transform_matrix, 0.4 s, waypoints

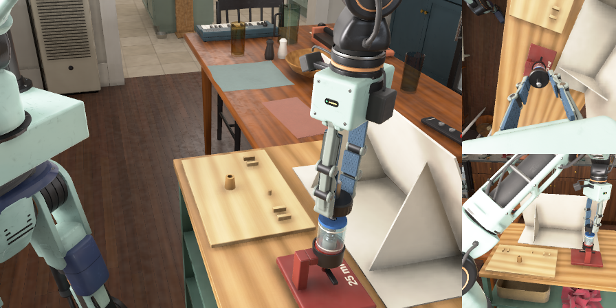R 624 123 185, -1 0 -100, 22 98 -1, 47. Base. Camera 770 -431 566, -43 75 -50, 87 50 1
matrix: -0.976 0.215 -0.008 0.624 0.216 0.976 -0.004 0.123 0.007 -0.005 -1.000 0.185; gripper: 0.047
base: 0.000 0.000 0.000

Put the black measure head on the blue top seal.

matrix: -0.976 0.217 -0.007 0.624 0.217 0.976 -0.003 0.123 0.006 -0.005 -1.000 0.171; gripper: 0.041
